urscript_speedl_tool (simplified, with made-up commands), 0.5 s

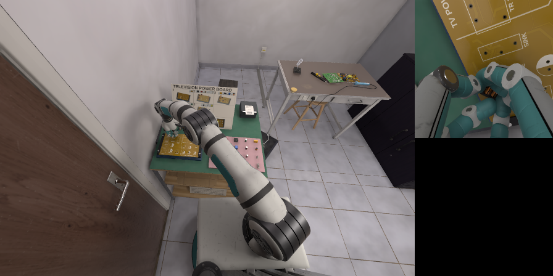R -219 837 631, 7 100 4, -98 8 -18, 18, tips 0 -10 143, 9 -12 144, 18 -4 142, 13 19 140, -3 16 135. Base. Camera 896, 0 82 58, 100 0 0

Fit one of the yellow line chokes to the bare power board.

speedl(in_tool([0.001, 0.000, 0.004, 0.13, -0.01, 1.11]), a=5)
rq_move(218)
set_thumb([0.000, 0.000, 0.000])
set_index([0.000, 0.000, 0.000])
set_middle([0.000, 0.000, 0.000])
set_ring([0.000, 0.000, 0.000])
set_little([0.000, 0.000, 0.000])
set_base([0.000, 0.000, 0.000])
